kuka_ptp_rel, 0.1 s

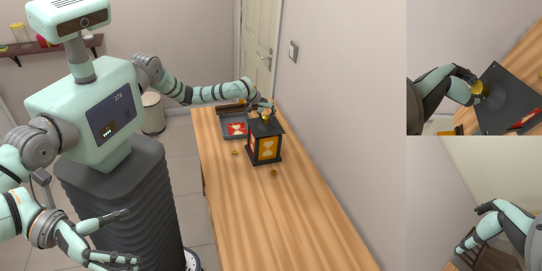R joints 3 77 25 127 -132 55 -86, 447 -340 581, 61 74 -27, 77 -63 1, 81, tips 13 -10 103, 18 89 104, 3 90 105. L joints -1 41 16 108 45 -99 63, 387 536 227, -2 13 -99, -78 -62 -7, 24, tips 13 -21 104, 20 -58 106, 6 -57 105. Torso joints 427. Base. Camera 709 -501 1008, -41 65 -63, 87 49 -6

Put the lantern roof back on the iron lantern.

L: PTP_REL {A1 -0.20, A2 -0.17, A3 -0.27, A4 -0.30, A5 -0.57, A6 0.76, A7 -0.17}
L: GRIP(9.5)
